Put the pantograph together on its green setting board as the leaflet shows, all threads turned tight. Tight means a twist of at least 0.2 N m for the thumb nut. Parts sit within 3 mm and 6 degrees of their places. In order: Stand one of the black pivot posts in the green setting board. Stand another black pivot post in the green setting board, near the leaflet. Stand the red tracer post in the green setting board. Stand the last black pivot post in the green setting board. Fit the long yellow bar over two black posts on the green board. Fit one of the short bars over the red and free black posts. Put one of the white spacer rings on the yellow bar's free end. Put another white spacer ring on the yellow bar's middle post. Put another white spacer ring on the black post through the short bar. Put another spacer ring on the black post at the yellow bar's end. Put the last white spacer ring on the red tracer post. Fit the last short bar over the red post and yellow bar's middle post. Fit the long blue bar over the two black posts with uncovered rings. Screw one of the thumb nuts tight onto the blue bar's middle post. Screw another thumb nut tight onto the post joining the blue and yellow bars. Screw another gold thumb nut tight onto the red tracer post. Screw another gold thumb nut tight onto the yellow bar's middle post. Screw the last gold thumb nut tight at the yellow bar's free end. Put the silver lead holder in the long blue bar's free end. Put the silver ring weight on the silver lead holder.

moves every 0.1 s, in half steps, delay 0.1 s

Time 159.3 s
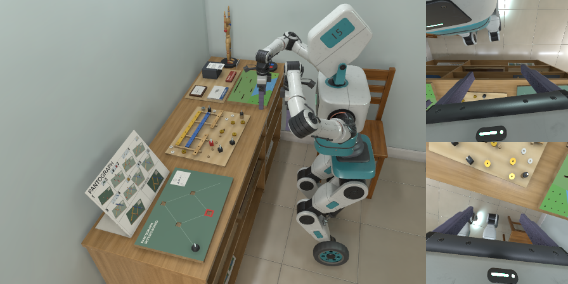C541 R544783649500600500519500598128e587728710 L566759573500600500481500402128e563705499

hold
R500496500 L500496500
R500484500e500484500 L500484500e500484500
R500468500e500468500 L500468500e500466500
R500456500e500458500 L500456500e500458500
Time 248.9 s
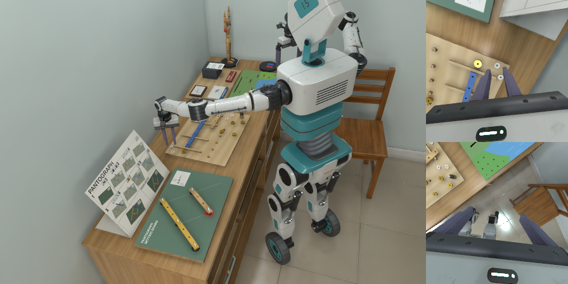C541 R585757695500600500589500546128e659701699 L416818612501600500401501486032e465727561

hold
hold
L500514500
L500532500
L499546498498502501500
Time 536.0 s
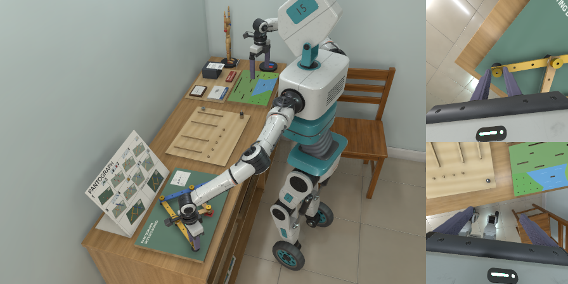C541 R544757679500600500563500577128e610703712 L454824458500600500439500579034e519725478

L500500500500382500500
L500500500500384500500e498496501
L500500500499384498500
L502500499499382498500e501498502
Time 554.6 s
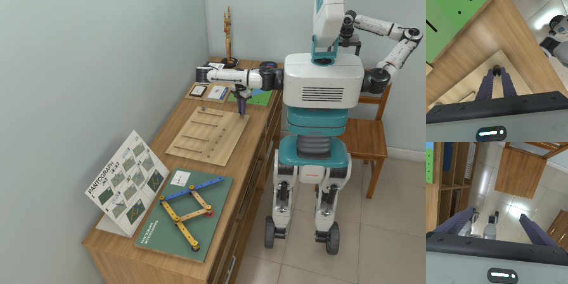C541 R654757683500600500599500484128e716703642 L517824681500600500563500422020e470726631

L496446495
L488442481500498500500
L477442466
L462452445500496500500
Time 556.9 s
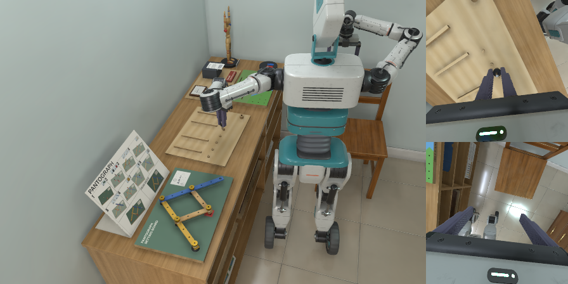C541 R653757683500600500599500485128e714703644 L487810636500600500572500431020e479720564

R498500501 B500500540
L499500498 B500500550
R498500501 B500500558
B500500565
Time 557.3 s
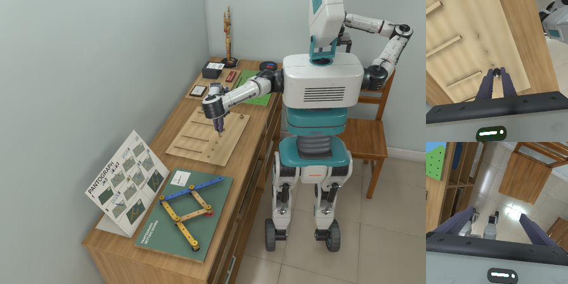C541 R641757689500600500600500496128e708703656 L482810623500600500580500439020e482720551

B500500571
L499500498 B500500575
B500500576
B500500575
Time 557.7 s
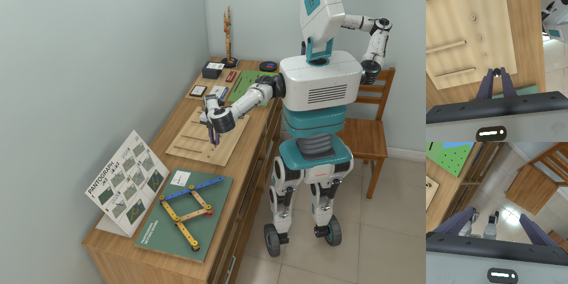C541 R615757695500600500598500520128e684702682 L476810592500600500592500461020e497720520

B500500572
B500500568
B500500562
B500500555
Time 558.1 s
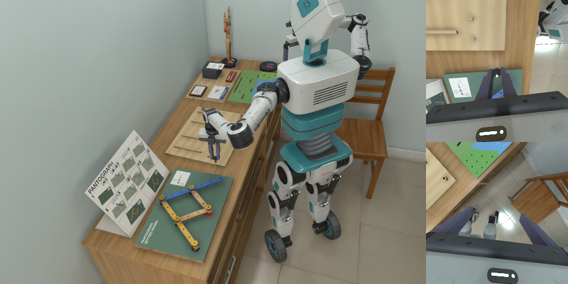C541 R593757696500600500592500539128e667702694 L478810568500600500598500479020e509720503

L501500502 B500500546
B500500535
B500500523
R502500499 B500500512
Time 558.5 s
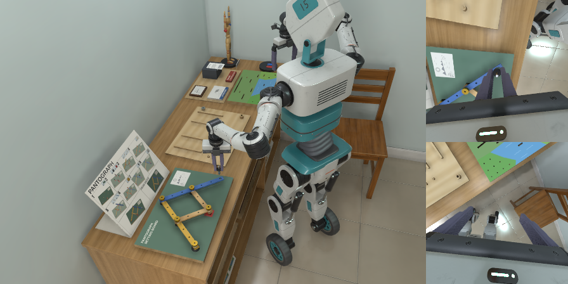C541 R577757693500600500585500552128e651702703 L482810550500600500600500494020e522720491

R503500501 L499500503
hold
hold
hold
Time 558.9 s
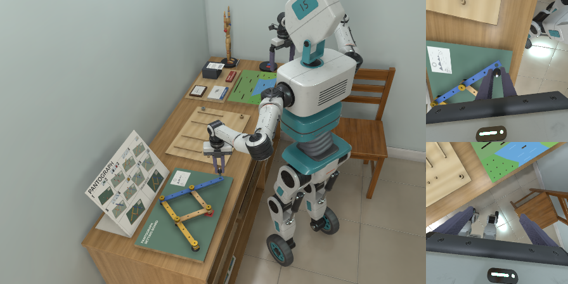C541 R576757693500600500584500554128e649702704 L482810548500600500600500496020e523720489

hold
L500502500
L501506502
L499508503
L499510503
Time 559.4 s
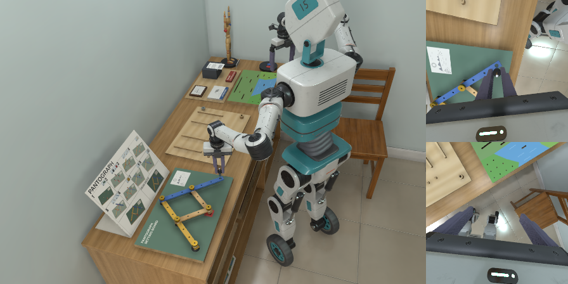C541 R576757693500600500584500554128e649703704 L482811548500600500600500496020e523720489

L501510502
L501508502
L499508503
L498508501
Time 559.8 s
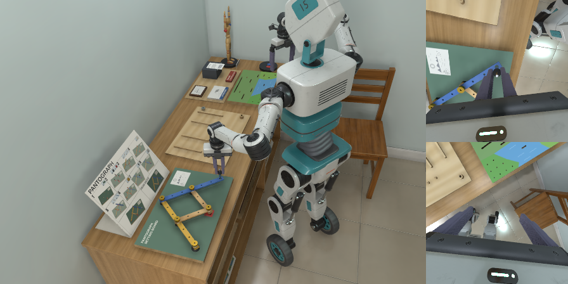C541 R576757693500600500584500554128e649703704 L482814549500600500600500496020e521720490

L498508501
L500510500
L500510500
L500510500
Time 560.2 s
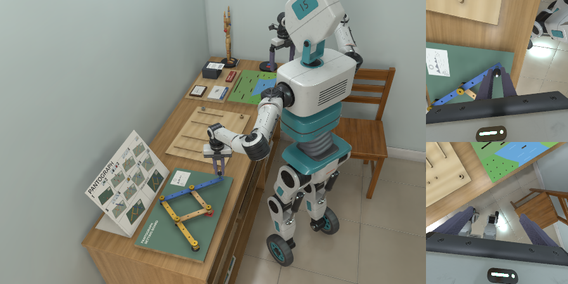C541 R575757693500600500584500554128e649703704 L482816549500600500600500496020e520720490

L500510500
L500510500
L500510500
L500510500
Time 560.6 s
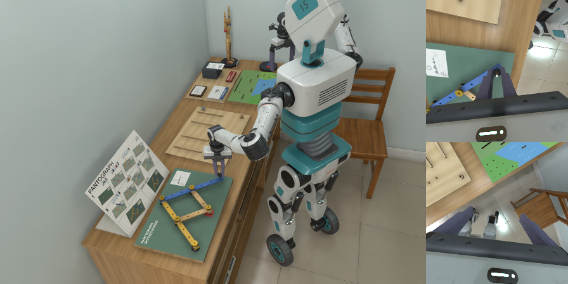C541 R575757693500600500584500554128e649703704 L482818549500600500600500496020e519721490

L500510500
L500512500e498510501
L502512499
L502510499
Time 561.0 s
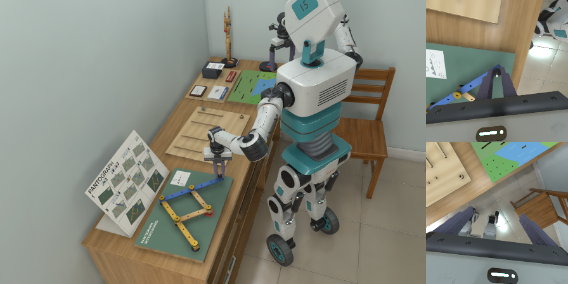C541 R575757693500600500584500554128e649703704 L482820549500600500600500496020e518722491

L500510500
L500512500
L500510500
L500510500
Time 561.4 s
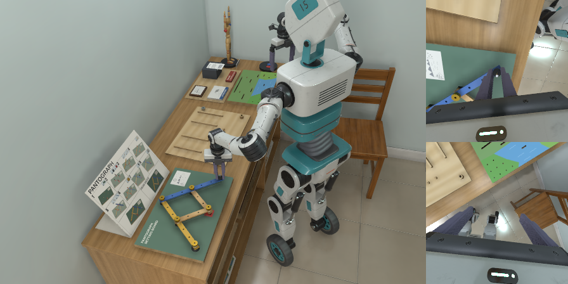C541 R575757693500600500584500554128e649703704 L482823549500600500600500496020e517722491

L500508500
hold
L500500500
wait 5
L500500500500500500518
hold
hold
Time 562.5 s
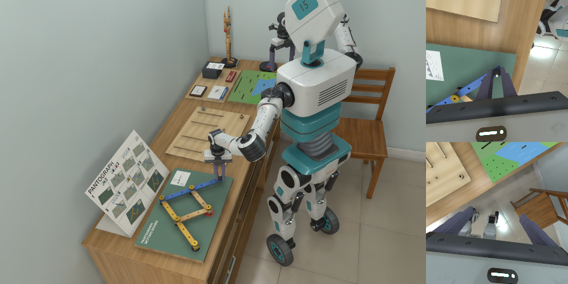C541 R575757693500600500584500554128e649703704 L482824549500600500600500496020e517722491

hold
hold
hold
L500496500
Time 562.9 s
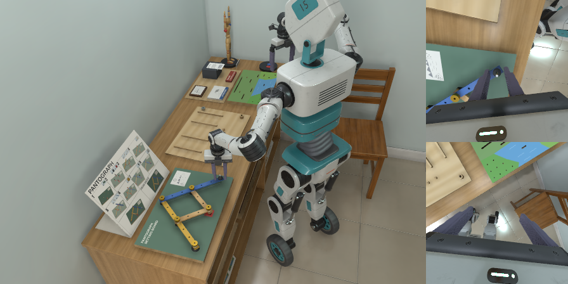C541 R575757693500600500584500554128e649703704 L482824549500600500600500496038e517722491

L500484500
L500472500
L498462501
L493464509
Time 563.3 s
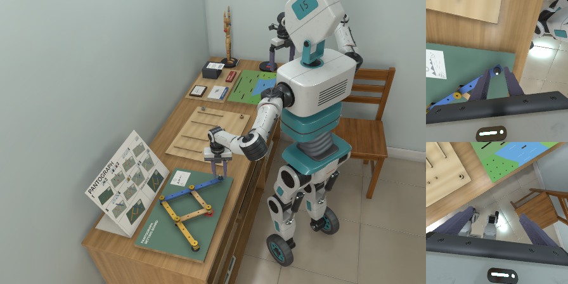C541 R575757693500600500584500554128e649703704 L482818549500600500600500496038e519721490

L480476526
L462488544499502498500e445516519
L445496564499504498500e417522539
L431500583500504500500e398516556
